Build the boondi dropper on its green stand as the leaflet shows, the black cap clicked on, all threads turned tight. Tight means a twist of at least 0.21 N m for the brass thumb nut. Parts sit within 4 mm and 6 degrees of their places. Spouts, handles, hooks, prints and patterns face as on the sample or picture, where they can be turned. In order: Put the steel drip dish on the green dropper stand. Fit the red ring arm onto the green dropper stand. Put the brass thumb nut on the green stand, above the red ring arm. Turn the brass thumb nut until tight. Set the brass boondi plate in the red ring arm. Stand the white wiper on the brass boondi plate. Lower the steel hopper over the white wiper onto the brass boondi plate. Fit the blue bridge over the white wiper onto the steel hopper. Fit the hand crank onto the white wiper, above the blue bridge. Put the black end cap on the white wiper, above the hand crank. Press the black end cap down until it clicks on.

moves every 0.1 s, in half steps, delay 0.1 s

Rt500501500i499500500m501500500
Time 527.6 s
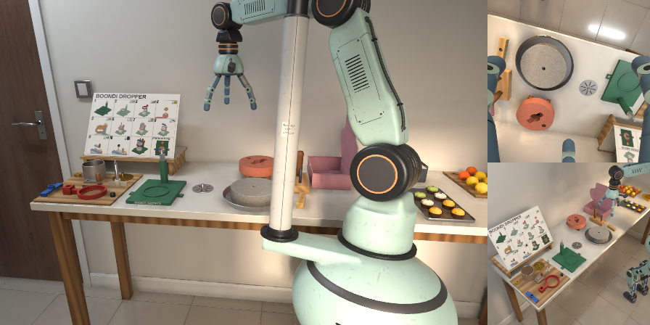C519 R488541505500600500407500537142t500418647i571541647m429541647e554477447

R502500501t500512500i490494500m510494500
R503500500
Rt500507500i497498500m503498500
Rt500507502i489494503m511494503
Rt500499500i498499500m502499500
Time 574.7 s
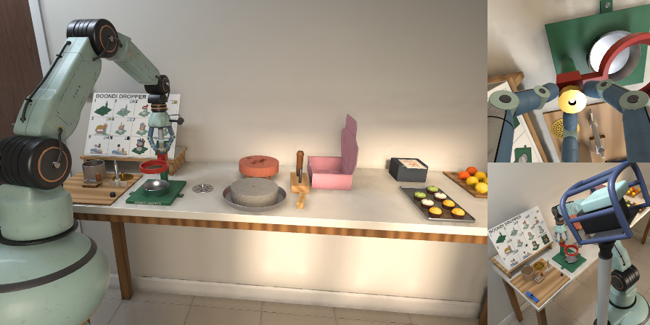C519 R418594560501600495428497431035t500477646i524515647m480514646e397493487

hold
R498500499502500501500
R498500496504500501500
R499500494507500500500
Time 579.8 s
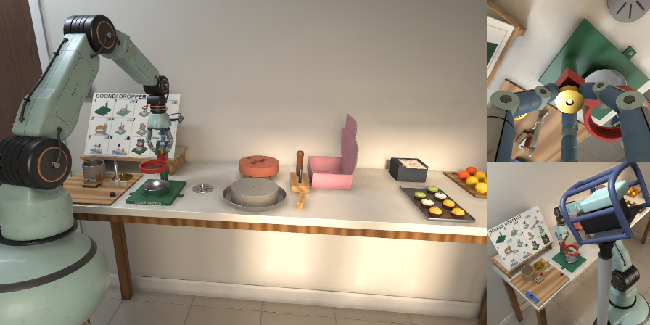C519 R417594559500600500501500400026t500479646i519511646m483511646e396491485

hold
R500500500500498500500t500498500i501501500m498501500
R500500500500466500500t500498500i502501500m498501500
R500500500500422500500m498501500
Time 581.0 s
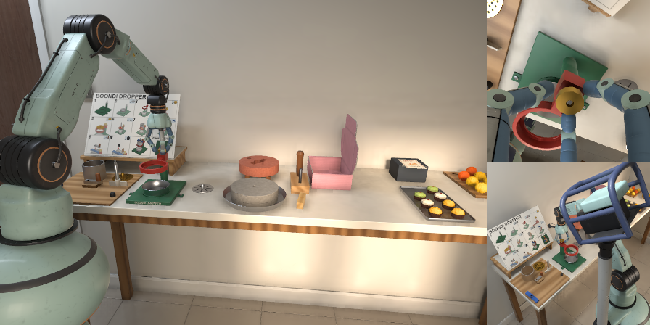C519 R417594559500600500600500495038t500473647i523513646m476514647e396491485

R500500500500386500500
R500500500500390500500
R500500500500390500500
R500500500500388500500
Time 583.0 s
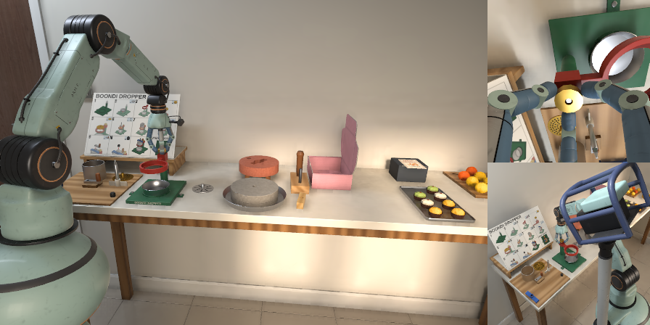C519 R417594559499600500439500421031t500477647i521512646m480512647e397491485

R500500500500496500500t500509496i490494495m510494495
Rt500511495i487492493m513493493
R500500500t500508496i490494495m510495495
R500500500500534500500t500510496i488492494m512493494
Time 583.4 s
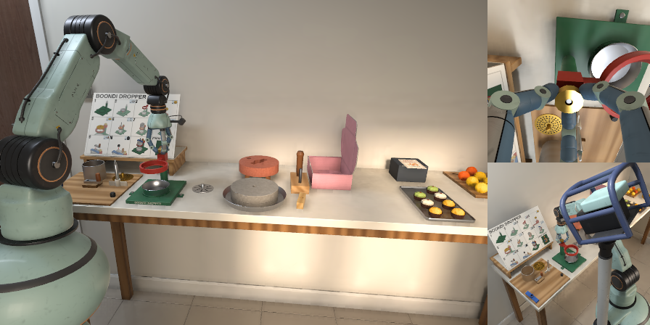C519 R417594559500600500448500415026t500479646i518511646m483510646e397491485

R500500500500578500500t500512494i486490492m514491492
R500500500500604500500i485491492
R500498500500612500500t500514494i483490491m516490492
R500498500500612500500t500516493i481489489m518489490
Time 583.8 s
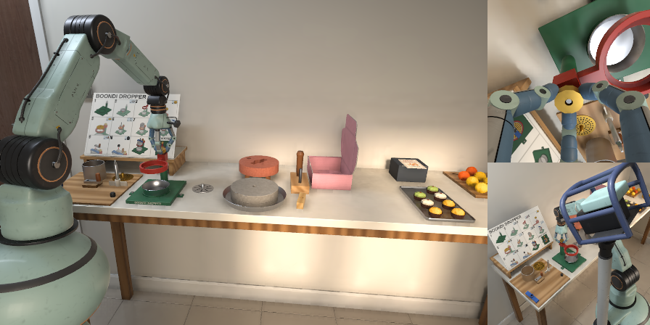C519 R417594559500600500410500457025t500479646i518510646m483510645e397491485

R498498499498612499500t500518491i479487487m520487488
R498498499498612499500
R498498499500614500500
R500498497500614500500
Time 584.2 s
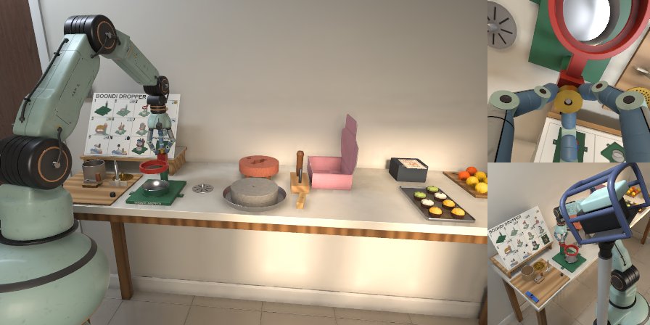C519 R418594559500600500407500538025t500479646i518510645m483510645e396491485

R498498499500614500500
R498498499500612500500
R497498498500610500500
R497498498499612502500
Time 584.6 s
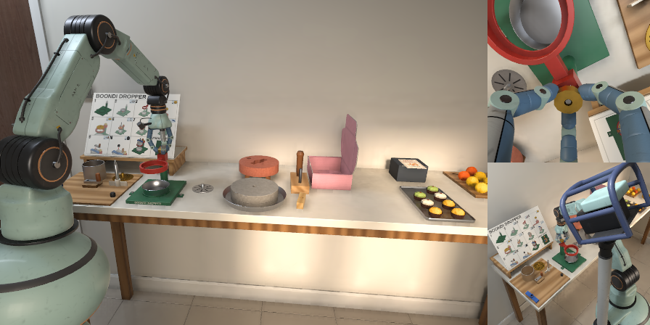C519 R418595559501600500466500594024t500479646i517510645m483510646e396491485

R497498498499614502500
R496498499500612500500
R496498499500610500500
R496498499502612501500
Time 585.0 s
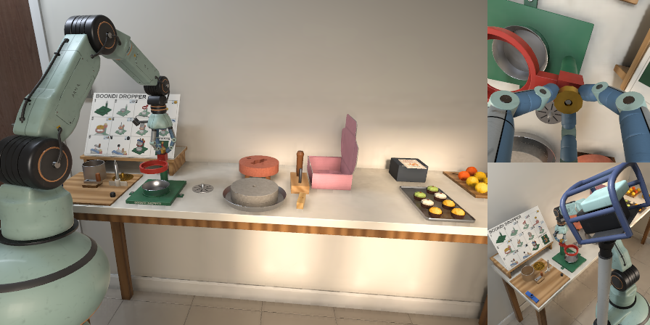C519 R418595559500600500548500588024t500480646i517511645m483510646e397491485

R496498499500610500500
R496498502500614500500
R496498502500612500500i481485487
R496498502502614501500
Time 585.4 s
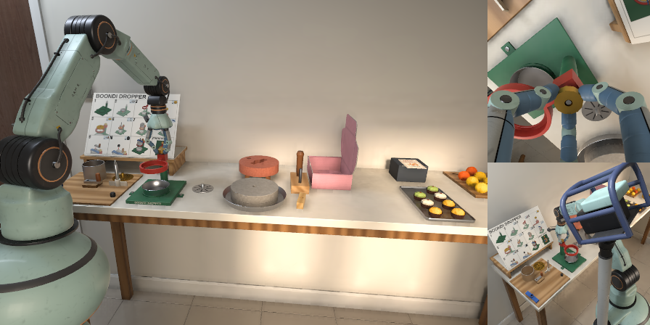C519 R418595559500600500597500524024t500480646i517511645m483510646e397491485

R496498502500614500500
R496498502500612500500
R496498502500612500500
R498498503501614498500
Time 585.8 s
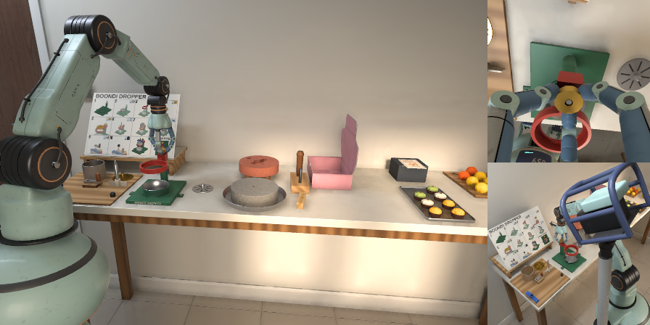C519 R418595559500600500583500444024t500480646i517511645m483510646e397491485

R498498503501612498500t500516493i482487489m518487489
R498498503500604500500t500507497i492494496m508494496
R499498502500592500500t500499500i500501500m499500500
R500498503500562500500t500497500i502501500m498501500
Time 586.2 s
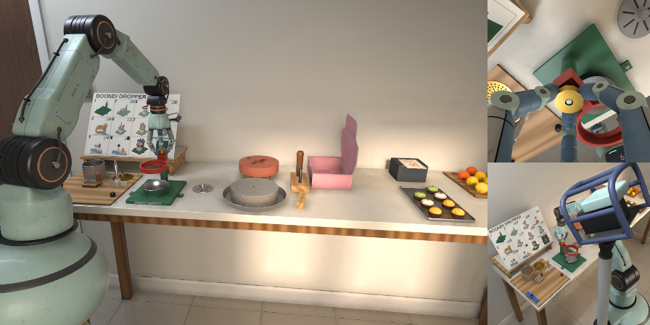C519 R417595559500600500518500402026t500479646i518511646m483511646e397491485

R499500502500524500500m498501500
hold
R500500500t500499500i501501500m499501500
R500500500500466500500t500498500i501501500m498501500
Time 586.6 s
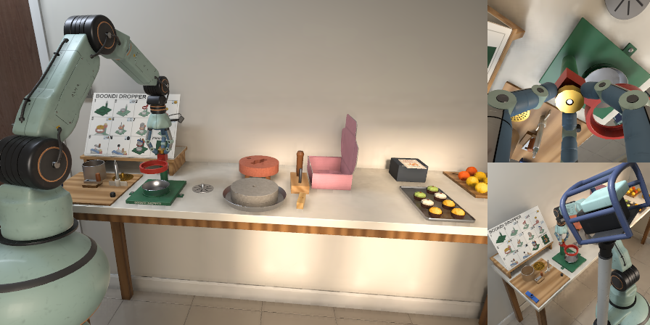C519 R417595559500600500499500400031t500477646i521512646m481512646e396491485

R500500500502422501500
R500500500502398501500t500498500i501501500m497501500
R500500500500390500500
R500500500500388500500i501500500
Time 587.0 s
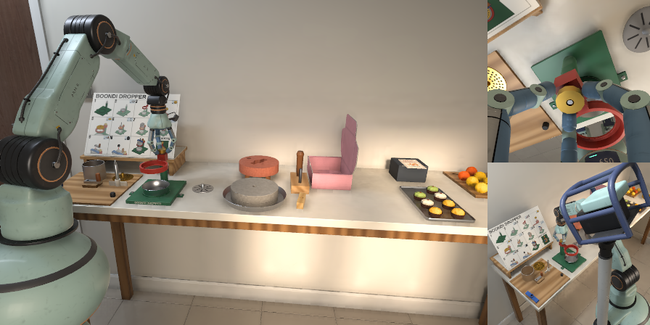C519 R417595559500600500554500416035t500474646i522513646m479513646e397491485

R500500500500388500500t500499500
R500500500502388501500t500499501i501500501m499500501
R500500500502390501500t500499501i501501501
R500500500500390500500
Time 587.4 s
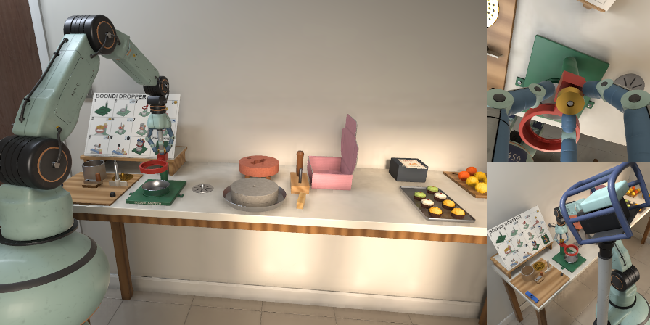C519 R417595559499600500599501485038t500473646i523513646m477514647e397491485

R500500500500388500500i501500500
R500500500500386500500
R500500500500388500500
R500500500500388500500
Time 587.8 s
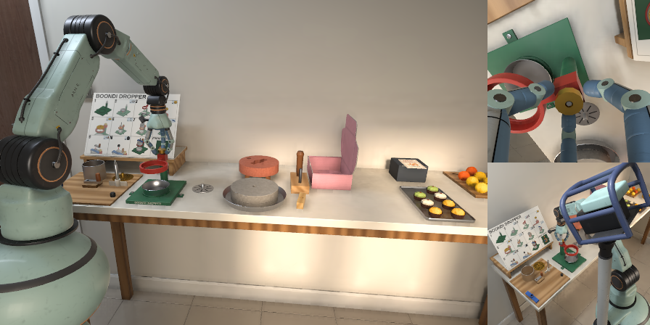C519 R417595559500600500578500562039t500473647i524514647m477514647e396491485

R500500500500388500500
R500500500500390500500
R500500500500386500500
R500500500500386500500
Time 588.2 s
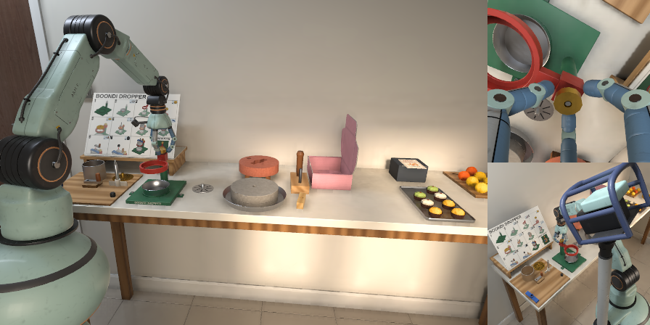C519 R417595559500600500506500600039t500473647i524514647m477513647e396491485

R500500500500390500500
R500500500500388500500
R500500500500388500500
R500500500500390500500
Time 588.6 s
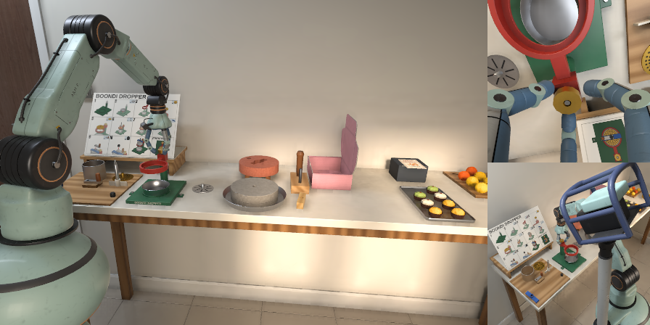C519 R417595559500600500430500572039t500473647i524514647m477513647e396491485

R500500500500386500500
R500500500500388500500
R500500500500390500500
R500500500500388500500
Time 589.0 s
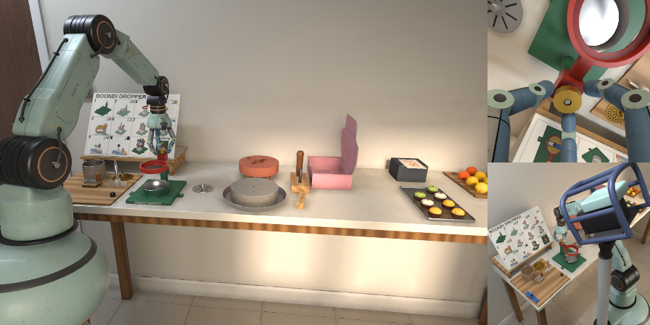C519 R417595559500600500400500496039t500473647i524514647m477513647e396491485

R500500500500388500500t500503500i498499500m503498500
R500500500500398500500t500506500i495498500m505497500
R500500500500412500500
R500500500500440500500t500501499i499499499m502499499
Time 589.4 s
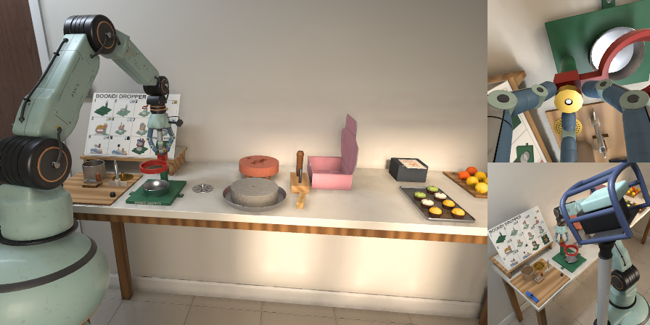C519 R417595559500600500432500426032t500477647i521512647m480512647e396491485

R500500500500474500500t500505498i494496497m507496497
hold
Rt500506498i493496497m507496497
R500500500500502500500t500509497i490494496m510494496
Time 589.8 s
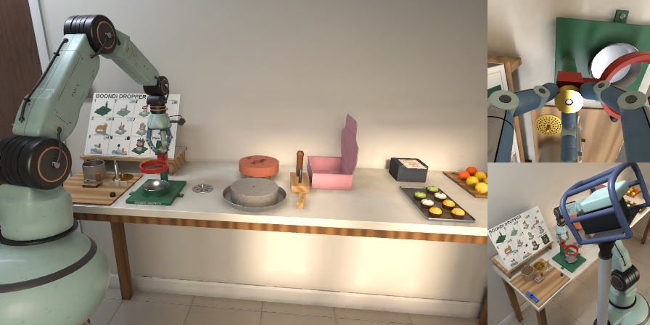C519 R417595559500600500448500415027t500478646i519512646m483510646e396491485

R500500500500534500500t500513494i485491492m515492492
R500500500500578500500i485490492m515491492
R500500500500604500500
R500498500500612500500t500514494i483490491m515489491
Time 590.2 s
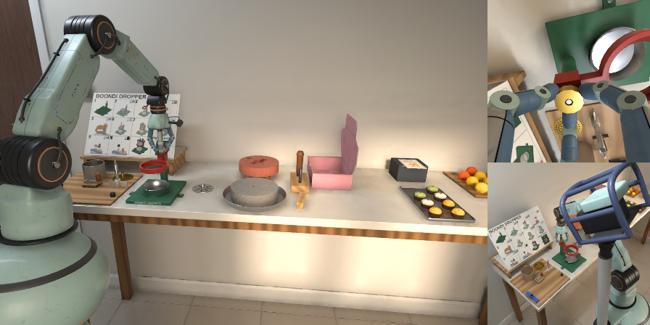C519 R417595559500600500420500439025t500479646i519511645m484510646e396491485

R500498500500614500500t500516492i480489489m518488489
R500498497500612500500t500518491i478488487m520486487
R500498497500612500500
R498498499500612500500i479488488
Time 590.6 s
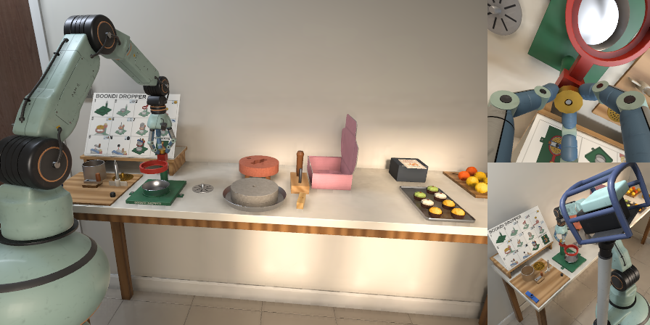C519 R418595559500600500402500519024t500479646i518511645m484510646e396491485

R498498499500614500500
R498498499499612502500
R498498499499612502500
R497498498500612500500
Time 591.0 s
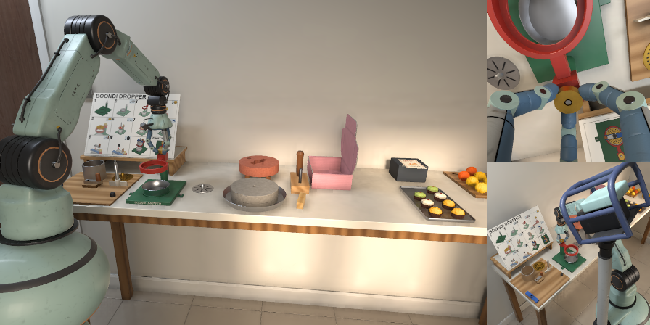C519 R418595559500600500448500585024t500479646i517511645m484510646e397491485

R497498498500614500500
R497498498500610500500
R496498499500612500500
R496498499500612500500
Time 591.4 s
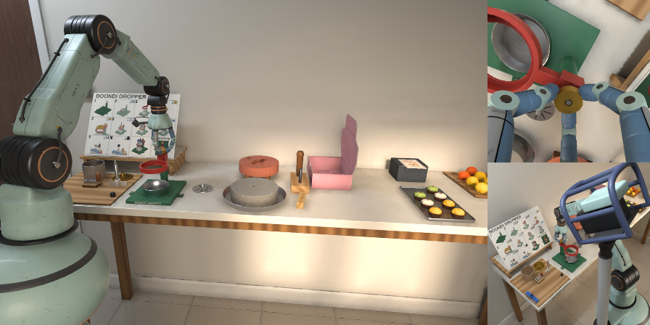C519 R418595559500600500529500596024t500480646i517511645m483510646e397491485

R496498499499612502500
R496498499500612500500
R497498500500612500500i481486488m521485486
R496498502502612501500
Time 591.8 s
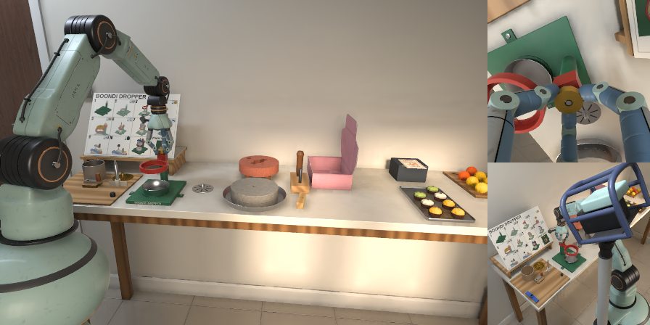C519 R418595559500600500590500543024t500480646i517511645m484510646e397491485

R496498502502612501500
R496498502500614500500
R496498502500614500500
R496498502500612500500
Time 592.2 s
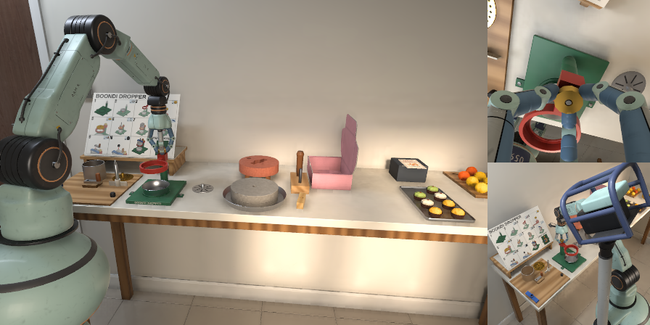C519 R418595559500600500592500462024t500480646i517511645m484510646e397491485

R498498503500612500500
R498498503500612500500t500516492i482488489m518487488
R498498503500602500500t500507497i492494496m509494496
R499498502500590500500t500499500i501500500m499500500
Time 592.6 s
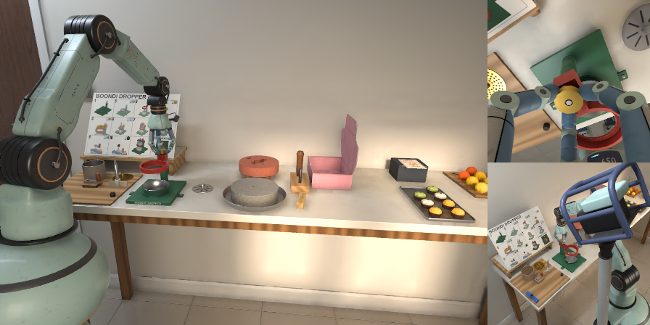C519 R418595559500600500534500406025t500480646i518511645m484510646e397491485

R499498502500560500500t500497500i502501500m498501500
R499500502500526500500m498501500
hold
Rt500498500i501501500m498500500
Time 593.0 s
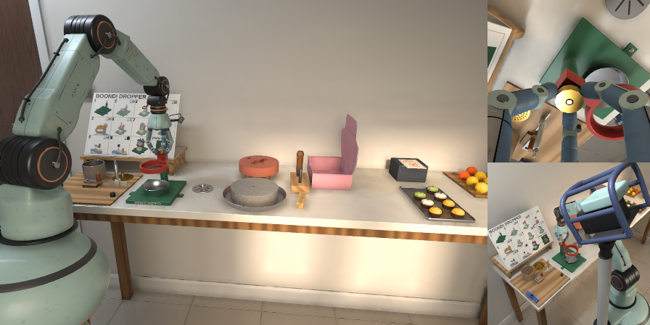C519 R417595559499600500499500400030t500477646i521512646m482512646e397491485

R500500500500466500500t500498500i502502500m498500500
R500500500501422498500
R500500500501396498500i501501500
R500500500500390500500t500499500m497501500
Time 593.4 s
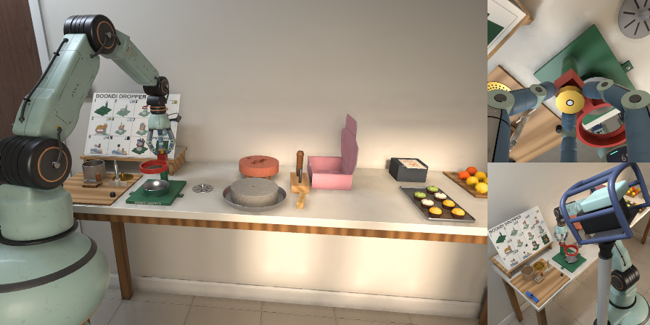C519 R417595559500600500536500407034t500475646i522514646m480512646e396491485

R500500500500388500500t500498500
R500500500500388500500t500498501i501500501
R500500500500388500500
R500500500500390500500m499501501
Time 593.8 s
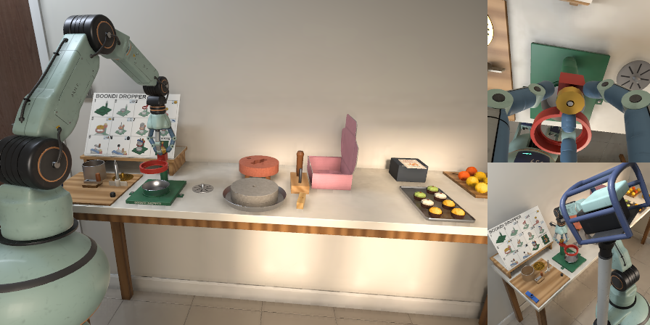C519 R417595559500600500594500465038t500473646i523514646m477513646e396491485

R500500500500390500500
R500500500500388500500
R500500500500386500500
R500500500500388500500
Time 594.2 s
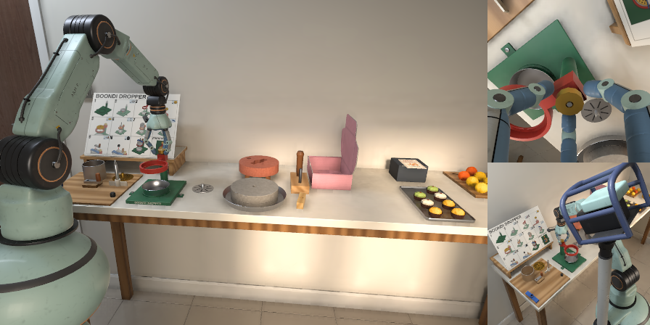C519 R417595559500600500589500545039t500473647i523514647m476514647e396491485

R500500500500388500500
R500500500500388500500
R500500500500388500500
R500500500500388500500
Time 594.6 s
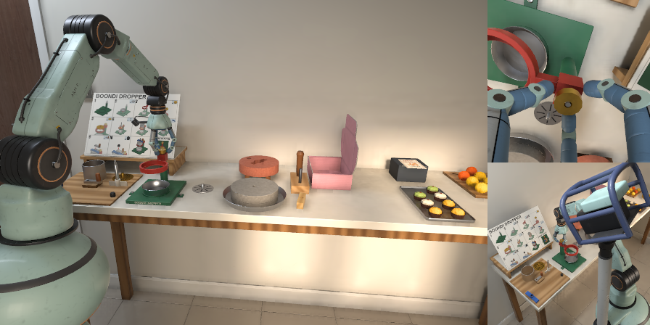C519 R417595559500600501526499596039t500473647i523514647m476514647e396491485

R500500500500388500500
R500500500500388500500
R500500500500388500500
R500500500500388500500
